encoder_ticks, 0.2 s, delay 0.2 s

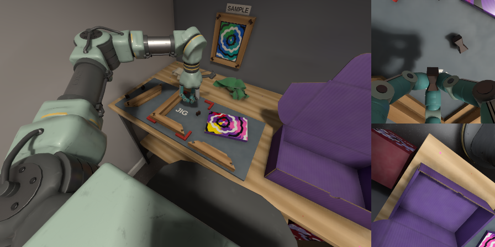R joints 4 127 13 113 -84 109 81, 318 -403 293, 0 0 -100, 0 100 0, 142, tips 0 -82 147, 71 41 147, -71 41 147. L joints 100 43 -99 95 -117 106 -94, 525 248 83, 1 0 -100, -38 -93 -1, 7, tips 0 11 146, 10 -6 146, -9 -5 146. Torso joints 260. Base. Head 29 50. Camera 92 36 491, 56 31 -77, 48 -88 0
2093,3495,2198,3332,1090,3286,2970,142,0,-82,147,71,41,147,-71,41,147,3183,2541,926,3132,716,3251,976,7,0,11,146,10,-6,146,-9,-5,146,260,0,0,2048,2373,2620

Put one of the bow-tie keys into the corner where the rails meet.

2092,3495,2198,3332,1090,3285,2970,142,0,-82,147,71,41,147,-71,41,147,3159,2688,976,3280,670,3305,1447,0,0,9,145,8,-4,144,-6,-3,144,260,0,0,2048,2372,2620
